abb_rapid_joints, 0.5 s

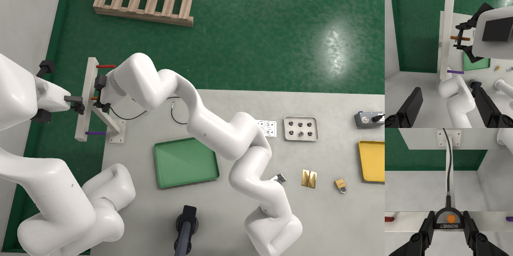R joints 49 41 24 47 9 61 141, 358 367 408, -11 64 -76, -99 -17 0, 50. L joints -46 -38 7 93 12 123 -18, 244 392 550, 9 -5 -99, 26 -96 8, 89. Camera 49 -10 1239, 30 6 -95, 20 -98 0
T_ROB_R: MoveAbsJ [49.2,40.9,23.6,47.3,9.1,60.8,141.1], vmax, fine, tool0;
T_ROB_R: g_MoveTo 49.8;
T_ROB_L: MoveAbsJ [-45.8,-38.2,6.8,92.6,11.9,122.6,-18.1], vmax, fine, tool0;
T_ROB_L: g_MoveTo 89.0;

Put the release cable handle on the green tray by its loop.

T_ROB_R: MoveAbsJ [40.4,27.8,25.8,66.7,15.2,56.5,134.9], vmax, fine, tool0;
T_ROB_R: g_MoveTo 40.2;
